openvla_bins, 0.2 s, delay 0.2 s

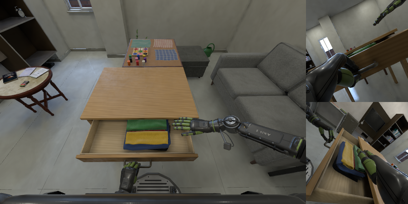R 203 183 646, -30 55 78, -93 -37 -9, 29, tips 55 104 75, 27 143 97, 4 153 102, -18 145 98, -40 123 85. L -84 366 641, 28 -3 96, 0 100 3, 0, tips 15 -41 123, 20 -53 125, 5 -49 123, -13 -49 122, -27 -55 109. Base. Head 0 50. Camera 1403, 0 -64 -77

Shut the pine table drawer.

128 128 128 128 128 128 79 128 128 128 128 128 128 128 128 128 128 128 128 128 128 128 128 122 133 128 128 128 0 128 128 128 128 128 128 128 128 128 128 128 128 128 128 128 128 128 128 128 128
